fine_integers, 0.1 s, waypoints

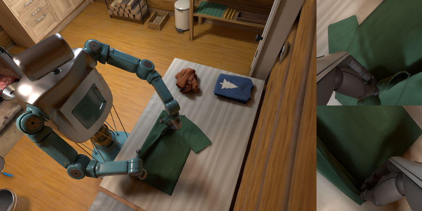R 431 -165 40, -71 -1 -71, 71 0 -71, 0, tips 15 39 124, 21 53 126, 3 47 123. L 504 168 52, -57 0 -82, -82 0 57, 0, tips 15 -38 125, 21 -51 126, 2 -48 124. Base. Camera 825 -354 1223, -32 45 -83, 89 43 -11
43066,-16480,4019,-17537,-17677,7394,0,1463,3898,12435,2111,5293,12584,286,4695,12270,50423,16803,5169,18793,-18740,-5874,0,1469,-3799,12545,2138,-5122,12594,228,-4756,12388,0,0,0

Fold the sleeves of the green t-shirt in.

43187,-16495,4041,-17457,-17644,7382,0,1991,7418,10568,1841,2816,11262,500,4157,11889,50633,16893,4893,18856,-18788,-5828,0,1956,-7801,10459,1814,-2424,11185,511,-3880,11873,-7,61,0
